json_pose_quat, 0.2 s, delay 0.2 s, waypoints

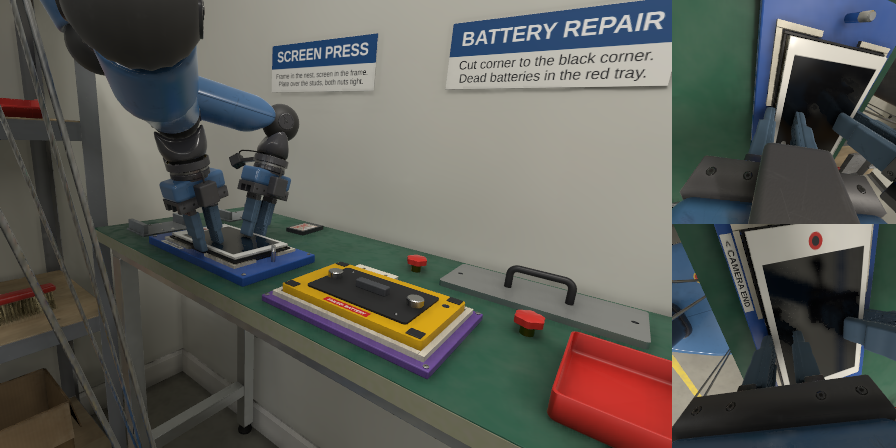R 300 2 39, 25 -1 -97, 97 -6 25, 24. L 404 -5 40, -28 3 -96, -96 6 28, 24. Base. Camera -109 -552 244, 80 54 -24, 57 -82 6
{"right": {"position": [0.300, 0.002, 0.039], "rotation": [0.089, 0.722, 0.680, 0.091], "gripper": 0.024}, "left": {"position": [0.404, -0.005, 0.040], "rotation": [0.092, 0.679, -0.721, -0.108], "gripper": 0.024}, "base": [0.000, 0.000, 0.000]}

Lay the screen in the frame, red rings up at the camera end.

{"right": {"position": [0.294, 0.003, 0.041], "rotation": [0.095, 0.723, 0.678, 0.093], "gripper": 0.023}, "left": {"position": [0.409, -0.005, 0.038], "rotation": [0.099, 0.679, -0.719, -0.111], "gripper": 0.023}}
